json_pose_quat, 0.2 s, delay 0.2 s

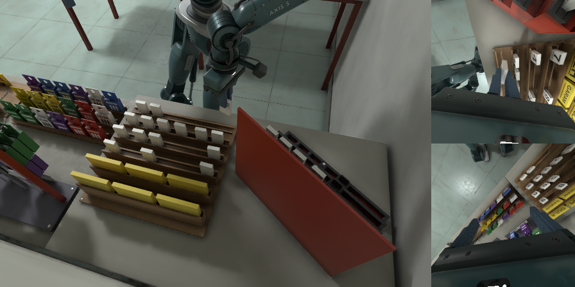R 416 26 374, 0 0 -100, 0 100 0, 110. L 228 409 158, -1 -1 -100, 98 22 -1, 10. Base. Camera 547 776 695, -33 -44 -84, -76 65 -4
{"right": {"position": [0.416, 0.026, 0.374], "rotation": [0.000, 0.000, -1.000, 0.000], "gripper": 0.110}, "left": {"position": [0.228, 0.409, 0.158], "rotation": [0.000, 0.624, 0.781, -0.005], "gripper": 0.010}, "base": [0.000, 0.000, 0.000]}

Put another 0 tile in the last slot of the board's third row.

{"left": {"position": [0.180, 0.500, 0.183], "rotation": [-0.005, 0.714, 0.700, -0.005], "gripper": 0.000}}
